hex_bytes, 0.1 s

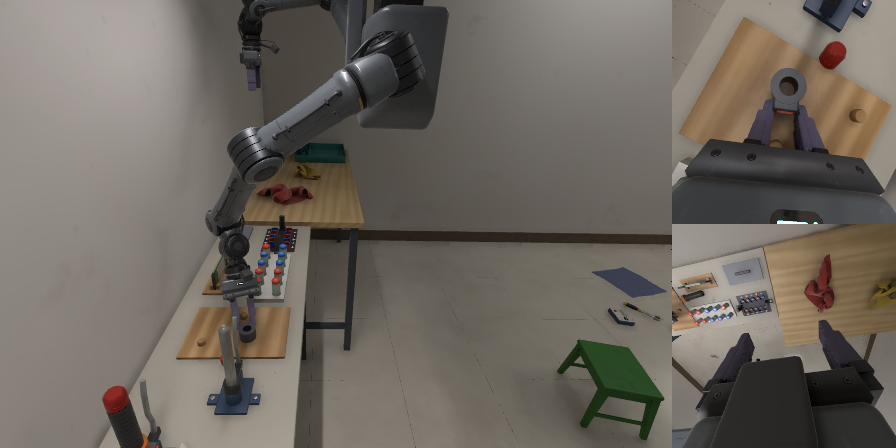R -310 136 1442, 0 100 0, -3 0 100, 94. L -227 674 729, 18 87 -47, -93 0 -36, 31. Base. Camera 1487, 1 45 89, 100 -3 0

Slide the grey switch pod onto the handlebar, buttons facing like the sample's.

8008008008008008000008887F97747D37D18AEC75800800800
